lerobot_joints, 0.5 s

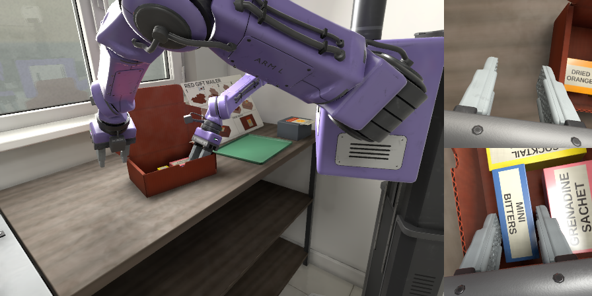R joints 93 46 69 115 -96 -49 -144, 496 -59 32, 32 43 -85, 80 -59 0, 40. L joints 125 32 41 92 -56 -37 -164, 638 144 129, 45 -29 -84, -61 -79 -5, 45. Torso joints 716. Base. Camera 155 660 382, 30 -89 -35, -95 -31 -4
{"right_j1.pos": 93.3, "right_j2.pos": 45.9, "right_j3.pos": 69.1, "right_j4.pos": 115.0, "right_j5.pos": -96.1, "right_j6.pos": -48.8, "right_j7.pos": -143.8, "right_grip.pos": 43, "left_j1.pos": 125.1, "left_j2.pos": 31.8, "left_j3.pos": 40.7, "left_j4.pos": 92.5, "left_j5.pos": -56.4, "left_j6.pos": -36.6, "left_j7.pos": -163.7, "left_grip.pos": 48, "t1.pos": 715.8, "forward.pos": 0.0, "left.pos": 0.0, "turn_left.pos": 0.0}

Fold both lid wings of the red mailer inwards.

{"right_j1.pos": 101.0, "right_j2.pos": 48.4, "right_j3.pos": 70.7, "right_j4.pos": 118.3, "right_j5.pos": -85.8, "right_j6.pos": -54.2, "right_j7.pos": -144.4, "right_grip.pos": 43, "left_j1.pos": 125.1, "left_j2.pos": 31.8, "left_j3.pos": 40.6, "left_j4.pos": 92.6, "left_j5.pos": -56.5, "left_j6.pos": -36.6, "left_j7.pos": -163.6, "left_grip.pos": 48, "t1.pos": 716.0, "forward.pos": 0.0, "left.pos": 0.0, "turn_left.pos": 0.0}
